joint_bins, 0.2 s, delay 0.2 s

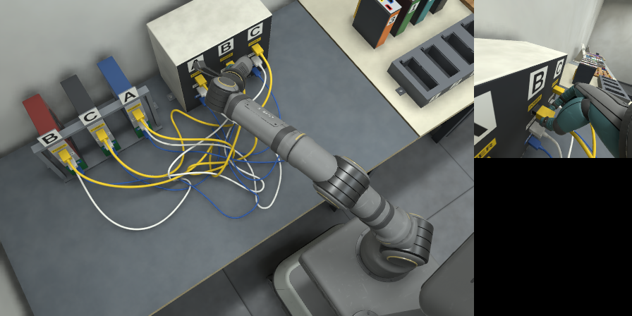R joints -39 41 -28 61 -34 66 125, 643 91 150, 55 -2 -83, 10 -99 9, 6, tips 15 27 105, 13 53 105, 6 38 52. Torso joints 443. Base. Camera 86 436 1127, 32 -21 -92, -54 -84 0

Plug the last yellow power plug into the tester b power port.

128 128 128 126 128 129 127 0 128 128 128 128 128 128 128 128 128 128 128 128 128
